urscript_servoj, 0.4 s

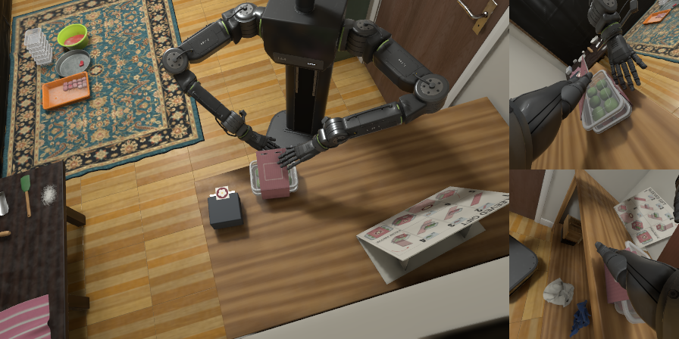R joints 87 45 -119 113 96 -28 -31, 402 -78 839, 0 0 -100, 3 100 0, 25, tips 47 87 63, 22 121 81, 4 129 86, -15 121 81, -33 103 71. L joints 97 55 -112 120 82 -34 5, 458 106 946, 3 -5 -100, -47 88 -6, 25, tips 47 -87 62, 22 -121 81, 3 -129 86, -15 -122 82, -33 -103 71. Torso joints 723. Base. Camera 1008 211 2049, -38 -21 -90, -31 95 -9
servoj([1.5253, 0.7829, -2.0801, 1.9677, 1.6684, -0.4914, -0.5469]) # right
rq_move(175) # right
set_thumb([0.047, 0.087, 0.063]) # right
set_index([0.022, 0.121, 0.081]) # right
set_middle([0.004, 0.129, 0.086]) # right
set_ring([-0.015, 0.121, 0.081]) # right
set_little([-0.033, 0.103, 0.071]) # right
servoj([1.7001, 0.9578, -1.9480, 2.0873, 1.4378, -0.5932, 0.0848]) # left
rq_move(176) # left
set_thumb([0.047, -0.087, 0.062]) # left
set_index([0.022, -0.121, 0.081]) # left
set_middle([0.003, -0.129, 0.086]) # left
set_ring([-0.015, -0.122, 0.082]) # left
set_little([-0.033, -0.103, 0.071]) # left
set_torso([0.723])
set_base([0.000, 0.000, 0.0000])

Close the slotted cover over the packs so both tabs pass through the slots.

servoj([1.5253, 0.7814, -2.0803, 1.9653, 1.6695, -0.4924, -0.5440]) # right
set_thumb([0.047, 0.087, 0.062]) # right
set_index([0.022, 0.122, 0.080]) # right
set_ring([-0.015, 0.121, 0.082]) # right
set_little([-0.035, 0.103, 0.072]) # right
servoj([1.6213, 0.9381, -1.9664, 2.1200, 1.2438, -0.5655, 0.2392]) # left
rq_move(178) # left
set_index([0.023, -0.120, 0.082]) # left
set_base([0.000, 0.000, -0.0004])
